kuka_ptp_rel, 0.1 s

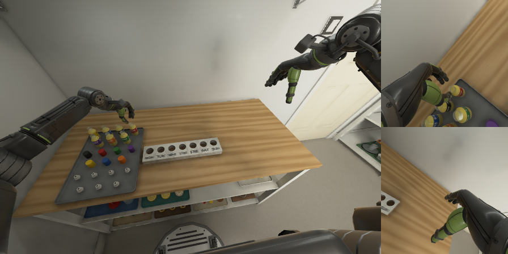R joints 98 75 -66 103 -98 87 -153, 469 -392 1120, 0 0 -100, 100 0 0, 96, tips 15 -12 123, 21 106 124, 4 106 125, -13 107 122, -28 104 102. L joints 76 39 -73 68 71 -57 9, 656 236 906, 0 0 -100, -94 34 1, 28, tips 15 -25 124, 24 -68 125, 6 -68 125, -10 -40 66, -21 -39 60. Torso joints 388. Base. Camera 103 -13 1358, 69 -11 -71, -15 -99 0

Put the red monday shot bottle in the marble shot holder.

L: PTP_REL {A1 -0.75, A2 -0.04, A3 -0.02, A4 -0.17, A5 -0.29, A6 0.73, A7 -0.09}
L: GRIP(28.5)
